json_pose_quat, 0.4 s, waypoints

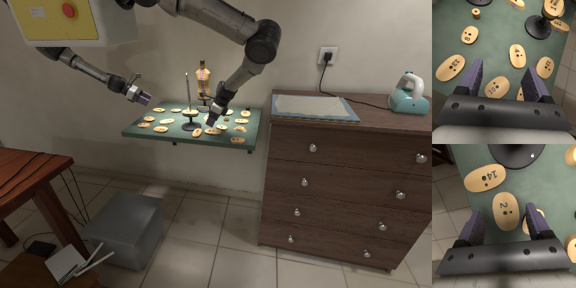R 303 -331 891, 2 42 -91, 100 -4 0, 69. L 388 73 945, 29 -78 -56, -94 -35 0, 67. Base. Camera -641 -605 1340, 83 23 -51, 25 -97 -3
{"right": {"position": [0.303, -0.331, 0.891], "rotation": [0.150, -0.703, -0.677, -0.156], "gripper": 0.069}, "left": {"position": [0.388, 0.073, 0.945], "rotation": [0.271, 0.725, -0.503, 0.386], "gripper": 0.067}, "base": [0.000, 0.000, 0.000]}

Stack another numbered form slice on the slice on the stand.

{"right": {"position": [0.303, -0.325, 0.841]}}
